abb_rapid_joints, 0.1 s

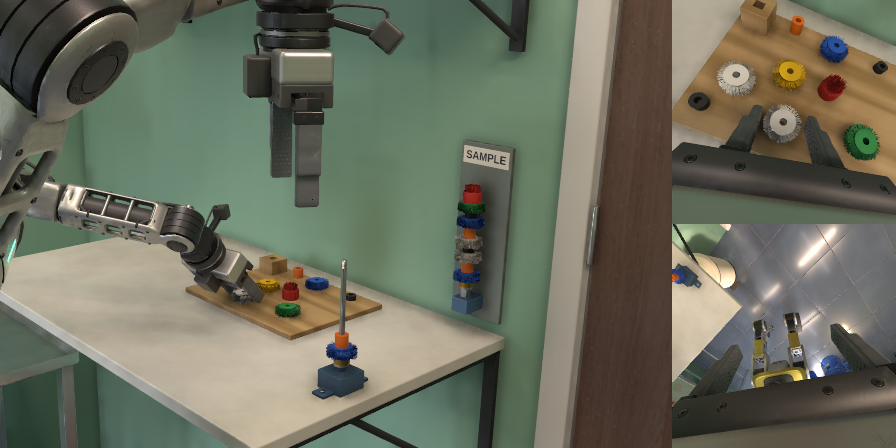R joints 152 25 -120 84 -36 100 -131, 382 -128 1226, 0 0 -100, 0 -100 0, 110. L joints -25 79 11 110 32 -60 -107, 432 541 868, 54 45 -71, 64 -77 0, 53. Torso joints 376. Base. Camera 225 -895 1402, 24 93 -27, 97 -25 3
T_ROB_R: MoveAbsJ [152.5,24.8,-120.3,84.4,-36.5,99.5,-131.4], vmax, fine, tool0;
T_ROB_R: g_MoveTo 110.0;
T_ROB_L: MoveAbsJ [-25.0,78.7,10.5,110.0,31.5,-60.3,-106.5], vmax, fine, tool0;
T_ROB_L: g_MoveTo 53.3;
Set_torso [376.2];
Set_base [0.0,0.0,0.0];

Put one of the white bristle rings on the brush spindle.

T_ROB_L: g_MoveTo 13.3;
Set_base [0.1,0.0,0.0];
